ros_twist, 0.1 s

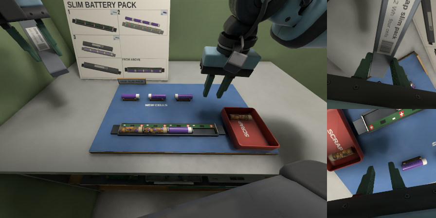R 455 -219 86, 1 0 -100, 36 93 0, 30. L 616 229 179, 0 -1 -100, 48 -88 1, 39. Base. Head -13 49. Camera 238 -17 304, 64 -14 -75, -22 -98 0

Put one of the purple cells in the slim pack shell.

right_twist: {linear: {x: 0.075, y: 0.082, z: 0.000}, angular: {x: 0.02, y: -0.06, z: -1.87}}
right_gripper: {position: 0.030}
left_twist: {linear: {x: 0.000, y: 0.000, z: 0.000}, angular: {x: 0.00, y: 0.00, z: 0.00}}
left_gripper: {position: 0.026}
cmd_vel: {linear: {x: 0.000, y: 0.000}, angular: {z: 0.00}}
head: {pan: 0.00, tilt: 0.00}
